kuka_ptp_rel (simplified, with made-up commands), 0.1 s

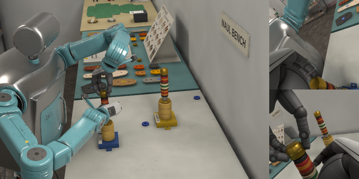R joints 87 47 -83 127 98 -22 54, 380 35 169, -54 74 -41, 81 59 0, 15, tips 16 26 124, 15 67 125, 6 45 63. L joints 125 6 -90 85 142 -115 -120, 376 40 234, 0 0 -100, 88 -48 0, 24, tips 15 -26 124, 20 -65 126, 4 -65 125. Torso joints 193. Base. Camera 844 -1277 902, -23 87 -43, 97 23 -5

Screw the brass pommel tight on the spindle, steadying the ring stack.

R: PTP_REL {A1 0.35, A2 0.00, A3 0.09, A4 0.11, A5 -0.04, A6 -0.11, A7 0.38}
R: GRIP(0.1)
L: PTP_REL {A1 4.43, A2 -1.91, A3 -3.28, A4 1.45, A5 -1.28, A6 -0.14, A7 -12.17}
L: GRIP(8.2)
SET_torso({t1 -1.9})
